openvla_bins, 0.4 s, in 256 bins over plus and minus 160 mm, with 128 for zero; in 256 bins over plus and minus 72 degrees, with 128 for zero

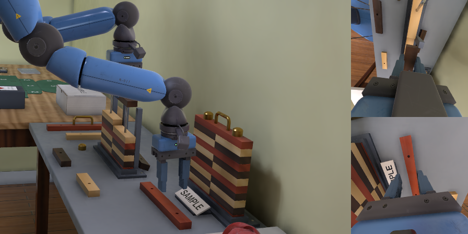R -7 161 1264, -3 97 25, -91 8 -40, 44. L -153 -71 1533, -6 96 28, 92 -5 38, 29. Base. Camera 520, 9 -97 -23

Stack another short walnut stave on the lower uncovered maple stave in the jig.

128 128 128 128 128 128 119 128 136 131 125 127 128 0 128 128 128
